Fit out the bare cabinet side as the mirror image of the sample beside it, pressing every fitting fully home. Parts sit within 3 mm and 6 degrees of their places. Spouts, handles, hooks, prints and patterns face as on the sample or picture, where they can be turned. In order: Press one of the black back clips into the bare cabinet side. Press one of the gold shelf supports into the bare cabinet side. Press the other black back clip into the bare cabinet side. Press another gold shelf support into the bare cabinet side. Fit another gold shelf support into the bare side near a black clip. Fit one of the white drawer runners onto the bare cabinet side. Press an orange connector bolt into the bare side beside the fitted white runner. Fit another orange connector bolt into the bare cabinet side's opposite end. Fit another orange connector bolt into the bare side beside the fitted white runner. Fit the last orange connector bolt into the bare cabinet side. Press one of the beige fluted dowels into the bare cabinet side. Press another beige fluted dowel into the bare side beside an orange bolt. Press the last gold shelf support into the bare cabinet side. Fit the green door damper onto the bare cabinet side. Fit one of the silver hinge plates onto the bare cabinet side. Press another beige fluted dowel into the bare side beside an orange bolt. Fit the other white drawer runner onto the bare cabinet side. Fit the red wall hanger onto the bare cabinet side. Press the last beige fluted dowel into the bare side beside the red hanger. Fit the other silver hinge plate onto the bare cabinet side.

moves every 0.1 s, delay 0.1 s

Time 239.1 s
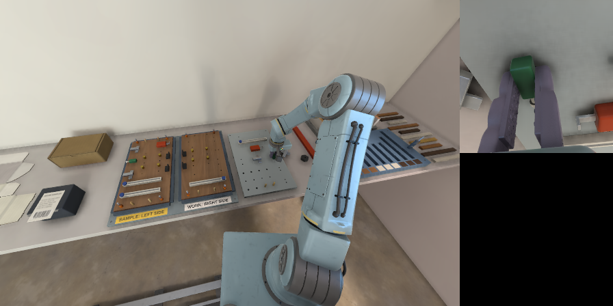C550 R558666382500600499402499481014e571552331 E502549

R490479501500508500500
R480480504500517500500
R465483506500525500500
R452487508500530500500
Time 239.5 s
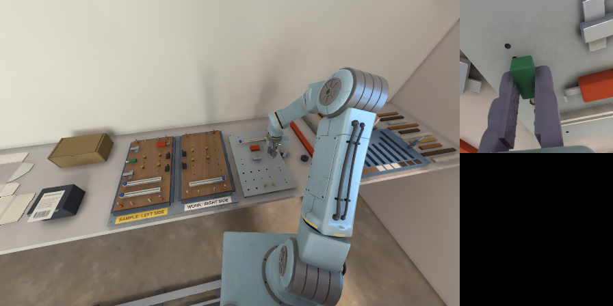C549 R550657384500600499400500504014e563547329 E502549

R446492509500532500500
R447495509500531501500
R447497508500531501500
R446499508499532500500
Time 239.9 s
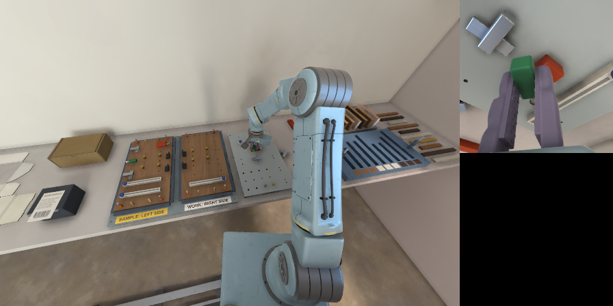C549 R526654388499600499413500550014e546548330 E502549

R446500509499532500500
R446501509500532501500
R446503509500531501500e462514504
R447505509500531500500e463517504
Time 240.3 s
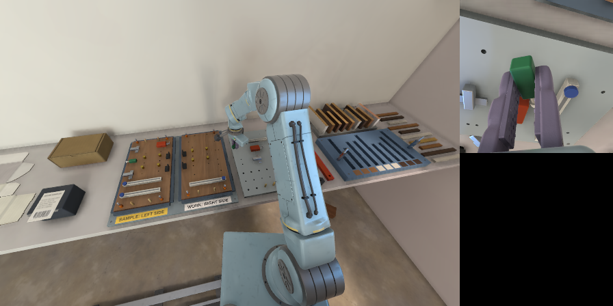C549 R503655392499600499446501584014e528553332 E502549

R452507508500529500500
R460508506500525500500
R475507504500516500500
R490506502
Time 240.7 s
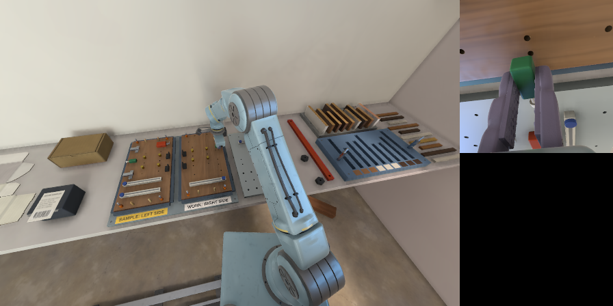C549 R486658394500600499479501598014e515560333 E502549

R499502501501501501500
R500501500
R500500500500500500500
R500500500
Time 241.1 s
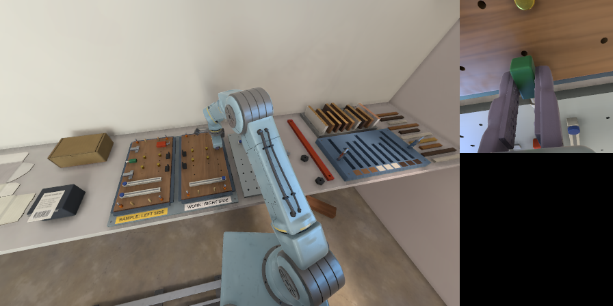C549 R485659394499600499481500598014e514561333 E502549

hold
R500503499
R500505499
R500505499
R501504499
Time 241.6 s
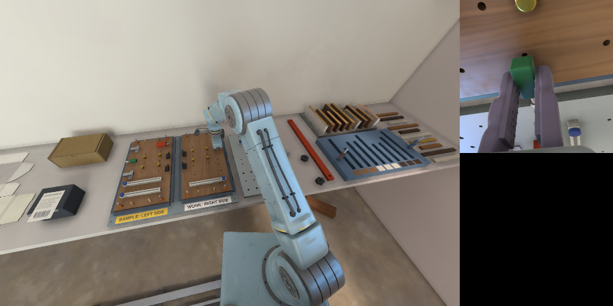C549 R485660394499600499480500598014e514561334 E502549

R501503500
R500503500
R500504500
R500505500
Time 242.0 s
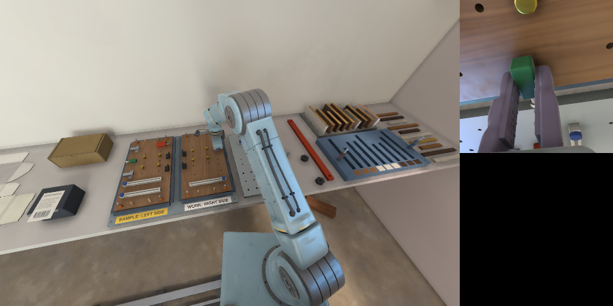C549 R485662394499600499480500598014e514562334 E502549

R500504500
hold
hold
R500504500
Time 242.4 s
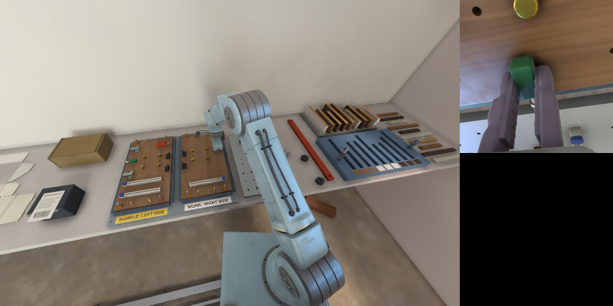C549 R485663394499600499480501598014e514563334 E502549

R500508499499500499500
R501511499
R501516499
R501520498
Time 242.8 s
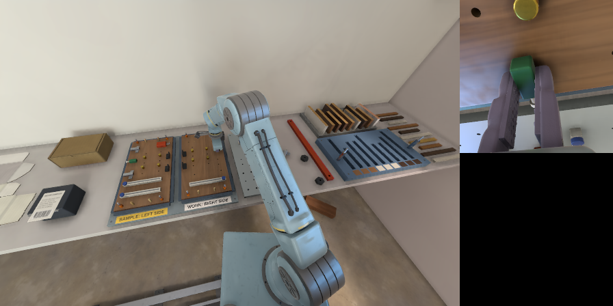C549 R485664394500600499480501598014e513564335 E502549

R501523498
R501524498
hold
hold
R501512499
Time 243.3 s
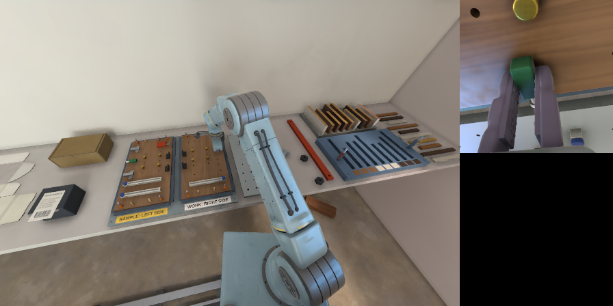C549 R485664395500600499480501598014e513564336 E502549

R500502500500500500500
R500500500
R500500500500500500510
R500500500500500500506
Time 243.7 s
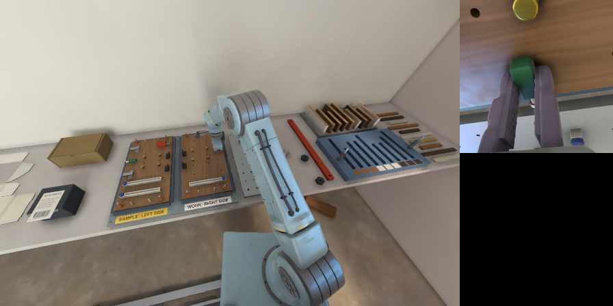C549 R485664394500600499480501598014e513563335 E502549

hold
hold
hold
hold
R500493500500500500507
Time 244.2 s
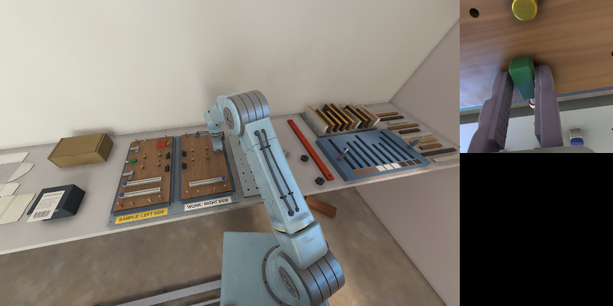C549 R485664394500600499480501598020e513563335 E502549

R501486501
R507480499
R517479497
R534480492
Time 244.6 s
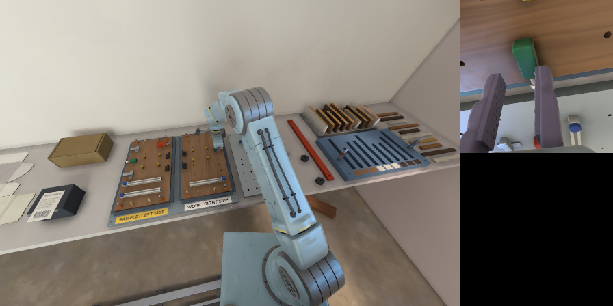C549 R489656393500600499480501598027e516558332 E502549

R549484488
R557490487
R559495486e535480492
R559500486e534485493
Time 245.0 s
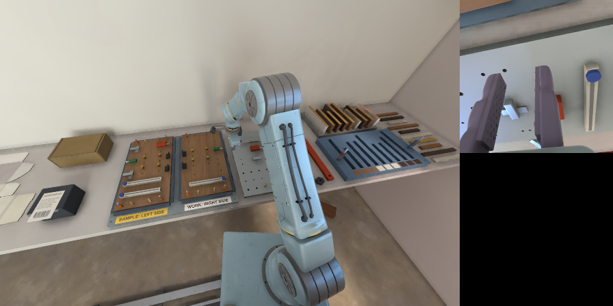C549 R512651388500600499480500598027e530548327 E502549

R558503486500500499500e531488494
R551507488
R543509490
R528509493
